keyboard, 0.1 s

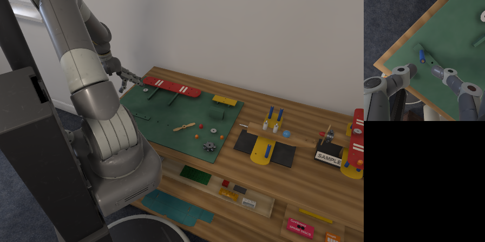R -328 747 1047, 7 100 2, 94 -7 33, 25, tips 0 -25 176, 30 122 160, 0 23 178, -30 125 157. Base. Camera 1636, -1 67 74, 100 2 0

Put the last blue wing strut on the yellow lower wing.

> f9
